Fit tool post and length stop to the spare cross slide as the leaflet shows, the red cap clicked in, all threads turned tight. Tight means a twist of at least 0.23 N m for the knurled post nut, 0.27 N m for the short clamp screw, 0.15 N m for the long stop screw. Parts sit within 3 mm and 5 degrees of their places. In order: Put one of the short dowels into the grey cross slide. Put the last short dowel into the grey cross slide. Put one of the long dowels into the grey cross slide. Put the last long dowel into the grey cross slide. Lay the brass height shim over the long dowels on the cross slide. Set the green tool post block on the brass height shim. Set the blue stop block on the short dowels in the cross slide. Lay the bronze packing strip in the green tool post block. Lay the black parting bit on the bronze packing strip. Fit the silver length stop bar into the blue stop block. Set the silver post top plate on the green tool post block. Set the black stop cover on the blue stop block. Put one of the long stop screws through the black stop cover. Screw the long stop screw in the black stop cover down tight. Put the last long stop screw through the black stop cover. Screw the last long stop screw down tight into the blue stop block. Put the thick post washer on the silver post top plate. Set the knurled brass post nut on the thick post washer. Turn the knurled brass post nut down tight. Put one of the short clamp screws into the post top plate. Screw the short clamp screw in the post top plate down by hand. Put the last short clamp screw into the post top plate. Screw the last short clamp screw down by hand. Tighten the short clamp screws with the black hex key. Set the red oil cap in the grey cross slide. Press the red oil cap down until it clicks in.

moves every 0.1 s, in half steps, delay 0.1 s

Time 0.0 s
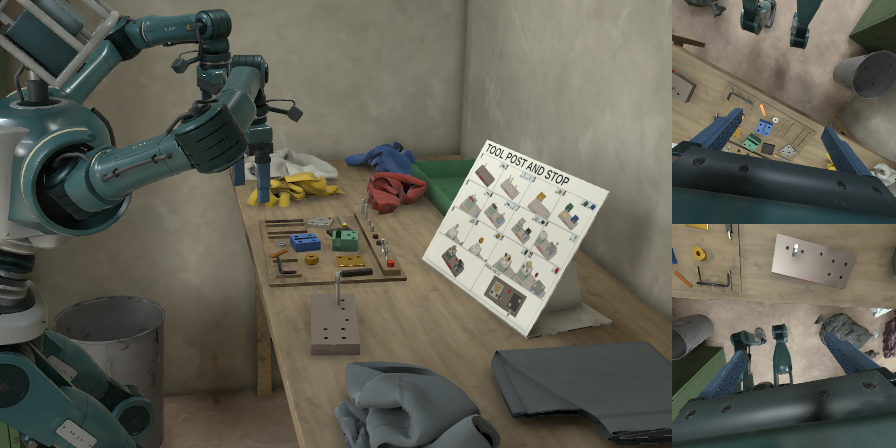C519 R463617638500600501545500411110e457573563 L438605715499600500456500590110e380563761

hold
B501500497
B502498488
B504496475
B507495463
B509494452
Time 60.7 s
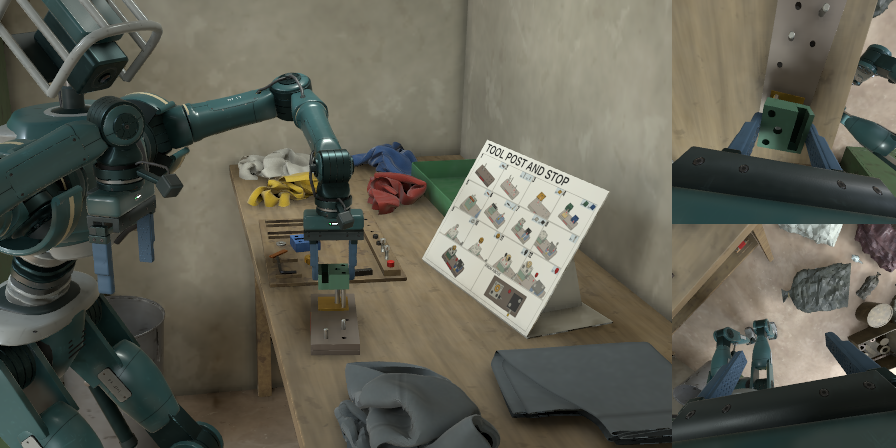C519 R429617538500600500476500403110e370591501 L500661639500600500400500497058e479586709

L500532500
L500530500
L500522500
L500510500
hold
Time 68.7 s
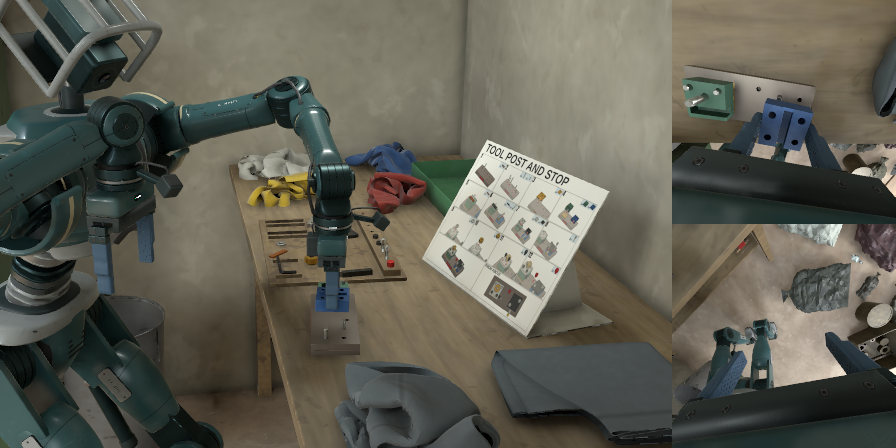C519 R429617538500600500476500403110e370591501 L499660608499600500498500400058e480583679

L506528497
L504510501500498500500
hold
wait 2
L500500502
L501504504
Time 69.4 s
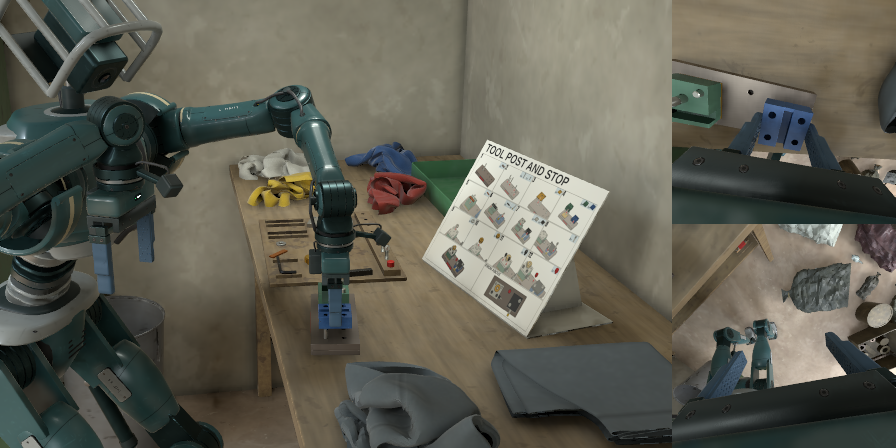C519 R429617538500600500476500403110e370591501 L500666607499600500502500400058e481587676

L498508502
L498508500
L500508500
L500510500
hold
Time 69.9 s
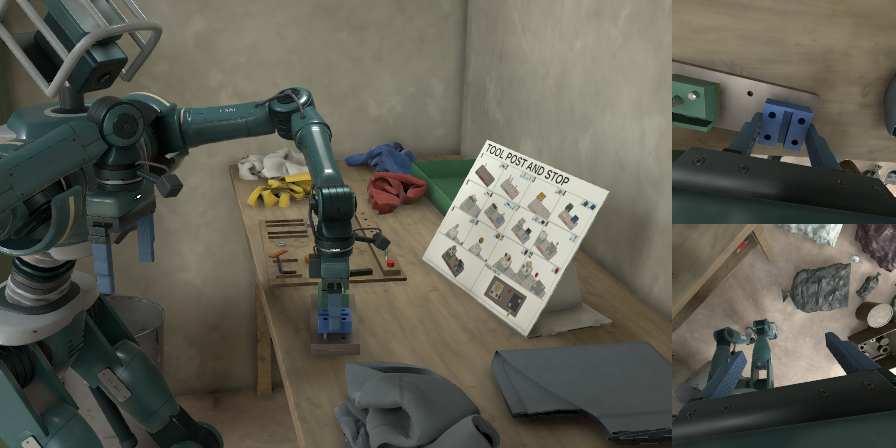C519 R429617538500600500476500403110e370591501 L500668608499600500502500400058e481588676

hold
hold
L500502500
L500508500
L500510500
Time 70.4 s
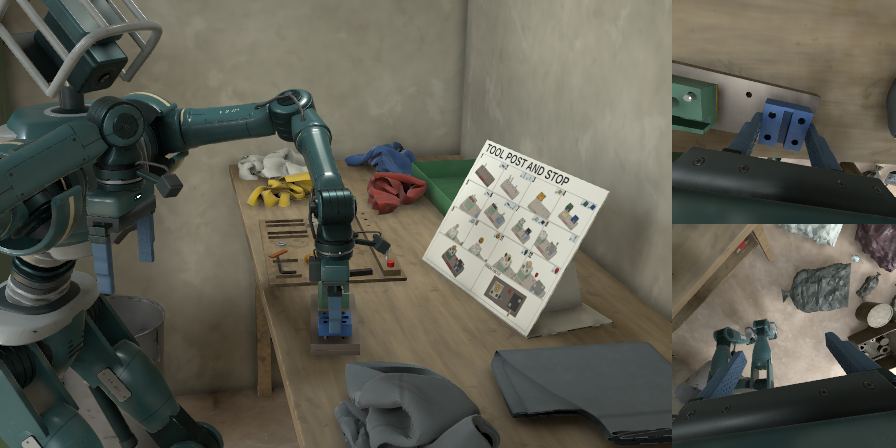C519 R429617538500600500476500403110e370591501 L500670608499600500502500400058e481589676

L500508500
L500504500
hold
hold
L500502502500500500510
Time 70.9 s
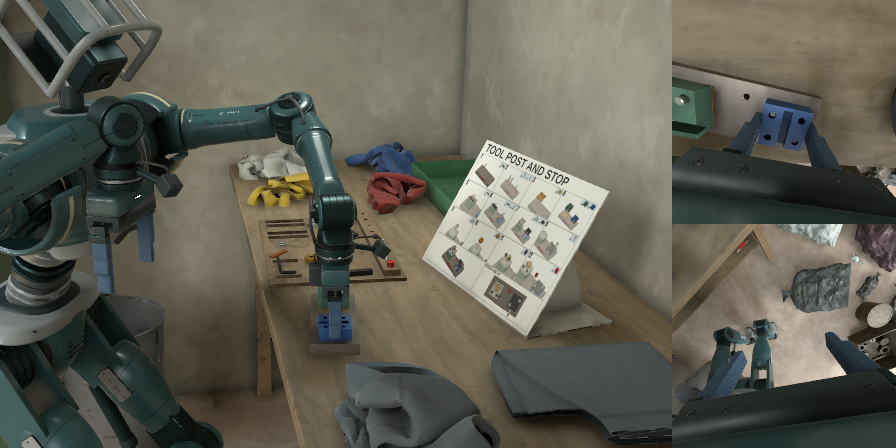C519 R429617538500600500476500403110e370591501 L500672608499600500502500400058e481590676

L500502502500500500508
hold
hold
L500490500
L500472500
